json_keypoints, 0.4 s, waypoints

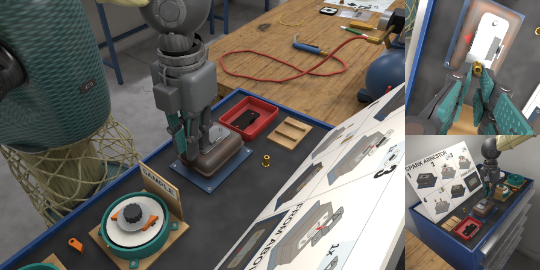R 688 -205 91, 1 1 -100, 99 -15 1, 14. Camera 894 -516 438, -38 64 -67, 88 47 -5
{"arm": {"points": [686.8, -205.3, 210.6, 670.6, -202.2, 90.5, 704.5, -207.2, 90.7]}}

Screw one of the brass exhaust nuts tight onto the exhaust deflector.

{"arm": {"points": [701.1, -202.6, 210.5, 693.1, -207.1, 90.5, 710.6, -196.8, 90.6]}}
